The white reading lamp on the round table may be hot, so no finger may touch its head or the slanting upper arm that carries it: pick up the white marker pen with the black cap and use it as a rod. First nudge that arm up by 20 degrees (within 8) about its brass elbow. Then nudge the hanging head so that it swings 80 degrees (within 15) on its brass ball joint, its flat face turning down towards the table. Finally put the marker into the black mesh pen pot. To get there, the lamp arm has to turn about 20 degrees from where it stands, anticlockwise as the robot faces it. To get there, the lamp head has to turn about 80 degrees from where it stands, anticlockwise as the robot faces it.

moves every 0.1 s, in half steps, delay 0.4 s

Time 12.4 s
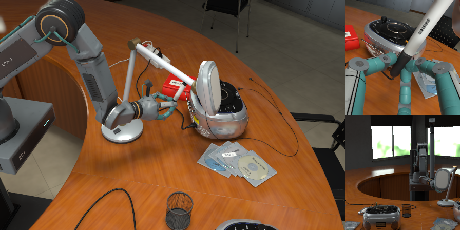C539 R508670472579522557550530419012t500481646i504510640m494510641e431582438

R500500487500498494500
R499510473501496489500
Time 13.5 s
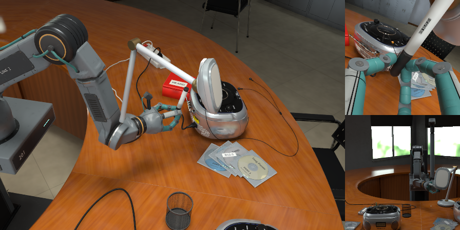C539 R513669456578509562560518422012t500481646i505510640m494510641e434590424

R607480441466484482500
R600478470461480479500
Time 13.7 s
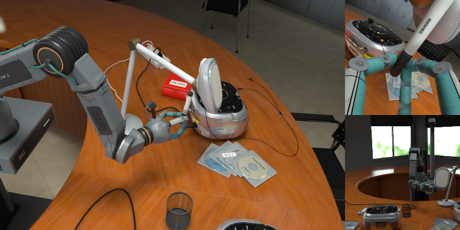C539 R519668446576505565564510424012t500481646i505510640m494510641e435595417

R591478494458478476500
R579480520458478476500
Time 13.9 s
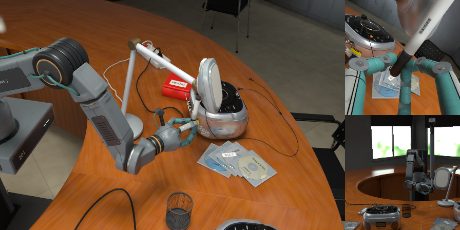C539 R526666437573504568568502426012t500481646i505510640m494510641e436600412

R565484537463480479500
R545490550473484482500
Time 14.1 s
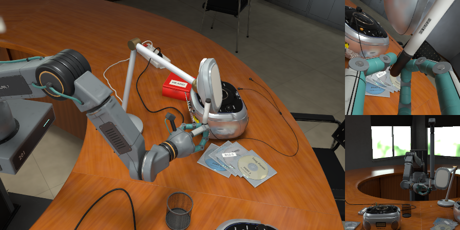C539 R535665432570507571571493430012t500481646i505510640m494510641e438606409

R526496550483490487500
R500504544492494494500
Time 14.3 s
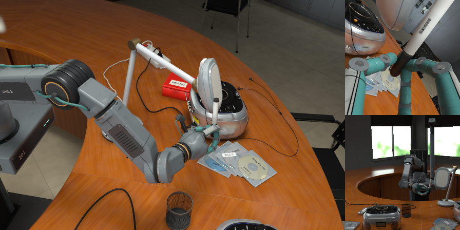C539 R542663430566511574575481436012t500481646i505510640m494510641e440612408

R481510536497498499500
R473516526504498507500
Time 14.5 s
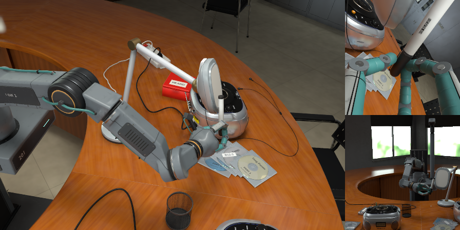C539 R548662432562515577577470444012t500481646i505510640m494510641e443618410

R473522520513498514500
R473528520521496525500
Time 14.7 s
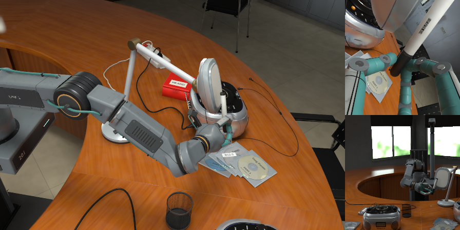C539 R551662436560518578577463449012t500481646i505510640m494510641e444621412

R470536523528494533500
R465538529532494538500
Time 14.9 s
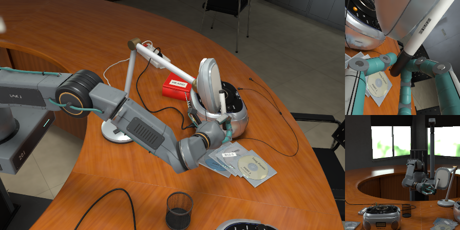C539 R550663439559518578578462450012t500481646i505510640m494510641e444620413

R462538530532494540500
R458534533532494540500
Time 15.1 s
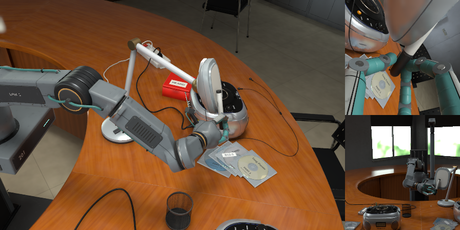C539 R548665441559518579579465449012t500481646i505511640m494510641e444618414

R457530534534494537500
R455526534534494537500
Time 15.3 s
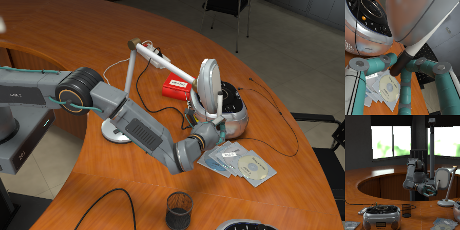C539 R546667443557517581582475448012t500482646i504511640m494510641e445620414

R455524534536494536500
R453518537536494536500
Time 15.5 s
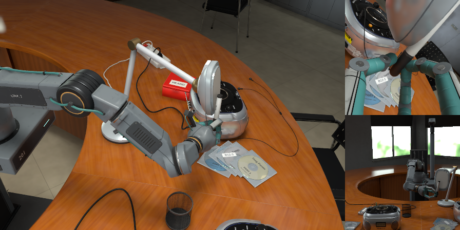C539 R544671445554515583584489448012t500482646i504511640m494510641e445621414

R452516538536494536500
R450510538536494536500
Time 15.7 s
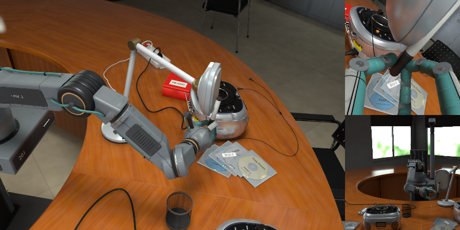C539 R541673448551513585586503448012t500482646i504511640m494510641e445622415

R450506540536496536500
R448502541536496536500
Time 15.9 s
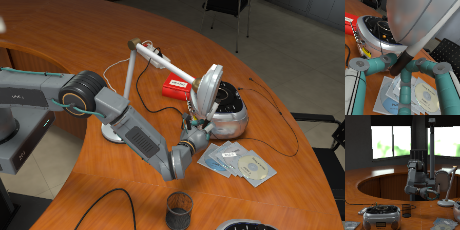C539 R537675451549510587585516450012t500482646i504511640m494510641e446623415

R448498541536496536500
R448492539536496536500
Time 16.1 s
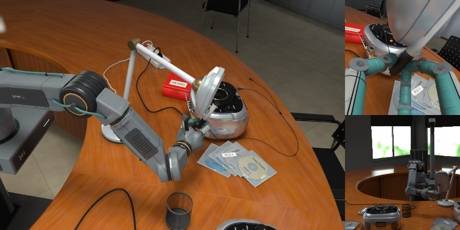C539 R534677453547506588584530454012t500482646i504511640m494510641e446623416

R450488538536496536500
R450484538538498536500
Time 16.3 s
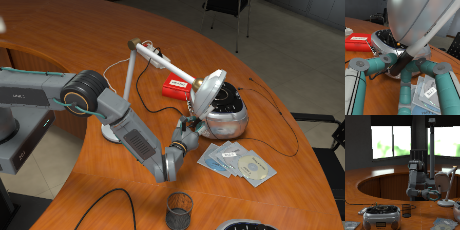C539 R530678457545502589580543458012t500482646i504512640m494511641e446623417

R450482538538498536500
R453478537535498535500
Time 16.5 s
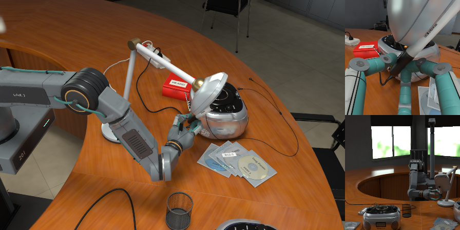C539 R526678460545498589576554464012t500482646i504512640m494511641e446622418

R458476531532498531500t500530480m525479476
R467478526525498525500
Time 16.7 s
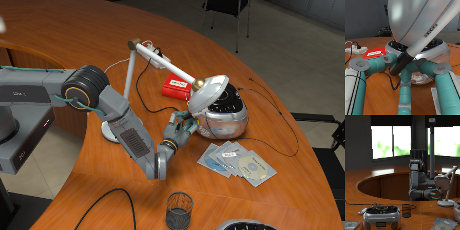C539 R522678463544494589570565470012t500482646i504512640m493511641e446620419

R475484519518500517500t500528482i480478480
R485488511511500509500
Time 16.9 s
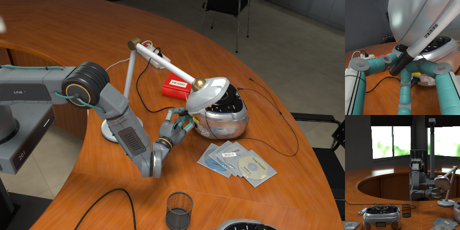C539 R519676466545489589563575478012t500483646i504512640m493511641e446619421

hold
hold
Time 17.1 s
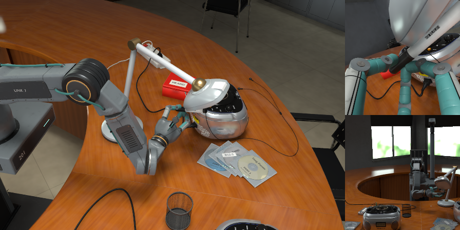C539 R515675469546485587556582485011t500485644i503512640m493511642e446617423

hold
hold
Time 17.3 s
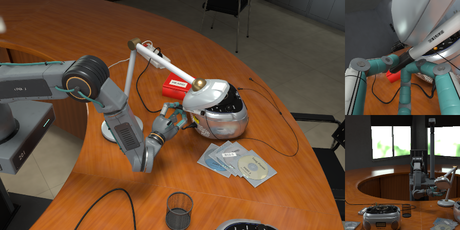C539 R513673470547482586550586490011t500486644i503513640m493511642e446616424

R494504494501500504500
R489510485503502509500
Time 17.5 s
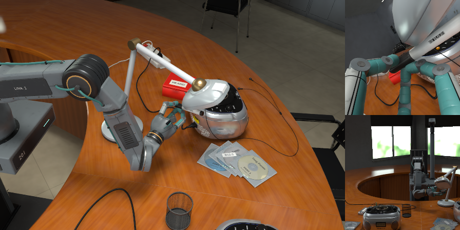C539 R513673471547481586549587492011t500486644i502513640m493511642e446615425

R473508471509506520500
R454500459514510529500i481478479
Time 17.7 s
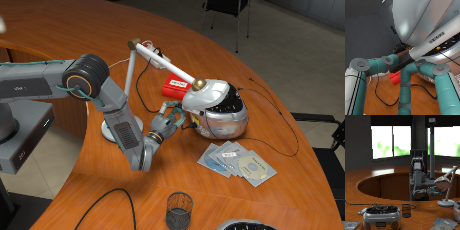C539 R513673471547481586549587493011t500486644i502513640m493511642e446615425

R435488446520512540500
R425480435525514549500
